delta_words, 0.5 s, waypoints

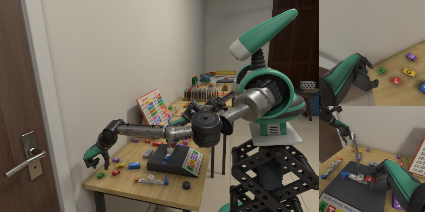R 45 437 946, -16 85 -50, -96 -1 29, 5, tips 15 33 125, 15 61 125, 7 45 63, -10 43 56, -22 41 51. L -268 451 768, 5 99 16, 96 0 -26, 24, tips 15 -19 124, 15 -74 126, 7 -43 74, -10 -40 66, -21 -39 60. Base. Camera 519, -1 25 97, 100 4 0

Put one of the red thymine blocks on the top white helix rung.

R left 2 down 9 near 4 tipaway 2 ccw 5 tipleft 2 close 5t502511497i502489497m500500500r500500500l500500500 L right 0 open 1t500500500i500500500m500500500r500500499l499500500 B500500500
